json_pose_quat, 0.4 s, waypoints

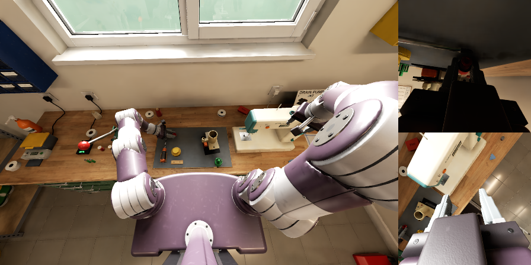R 306 -409 447, 27 -24 -93, -68 -74 -1, 56. L 514 184 32, 13 -71 -69, 99 17 1, 26. Base. Camera 10 -1 894, 52 -1 -86, -2 -100 0
{"right": {"position": [0.306, -0.409, 0.447], "rotation": [0.064, 0.915, -0.358, 0.173], "gripper": 0.056}, "left": {"position": [0.514, 0.184, 0.032], "rotation": [0.304, 0.594, 0.701, -0.251], "gripper": 0.026}, "base": [0.000, 0.000, 0.000]}

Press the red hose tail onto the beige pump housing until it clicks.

{"left": {"position": [0.513, 0.180, 0.054], "rotation": [0.267, 0.640, 0.693, -0.195], "gripper": 0.016}, "base": [-0.001, 0.001, 0.000]}
